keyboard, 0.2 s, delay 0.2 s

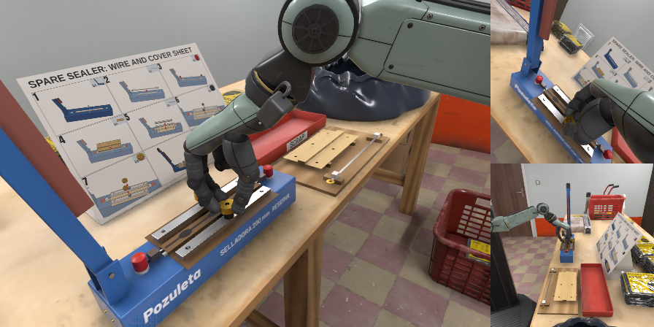R -48 253 356, 0 100 0, -90 0 45, 14, tips 21 38 148, 31 72 149, 8 71 149, -13 49 72. Base. Camera 352, -4 48 88, 100 9 0

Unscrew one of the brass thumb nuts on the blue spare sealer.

> w1 q13 x14 thumb -1 0 0 ring 0 1 -1
